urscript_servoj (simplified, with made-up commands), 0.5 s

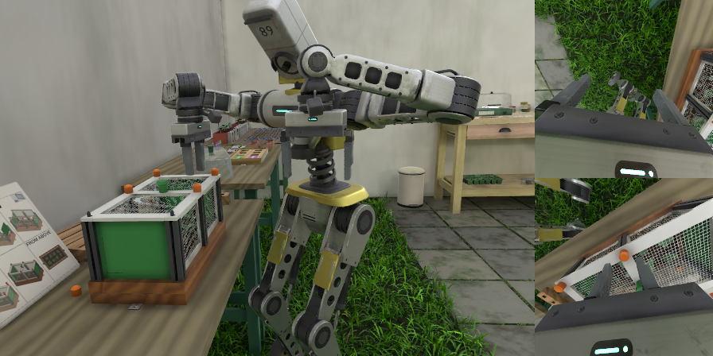R joints 102 12 -89 85 -79 94 -45, 436 9 266, 0 0 -100, 87 50 0, 42. L joints 113 80 -94 115 -78 106 -113, 350 361 292, 0 0 -100, 50 -87 0, 110. Torso joints 397. Base. Camera 873 867 457, -60 -76 -23, -78 63 -5
right: servoj([1.7775, 0.2015, -1.5581, 1.4912, -1.3725, 1.6381, -0.7928])
right: rq_move(158)
left: servoj([1.9793, 1.3886, -1.6330, 2.0054, -1.3548, 1.8467, -1.9739])
left: rq_move(0)
set_torso([0.397])
set_base([0.000, 0.000, 0.0000])

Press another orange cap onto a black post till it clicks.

right: servoj([1.7777, 0.1986, -1.5582, 1.4924, -1.3733, 1.6367, -0.7889])
left: servoj([1.9809, 1.3932, -1.6314, 2.0088, -1.3546, 1.8489, -1.9748])
set_base([-0.067, -0.004, 0.1313])
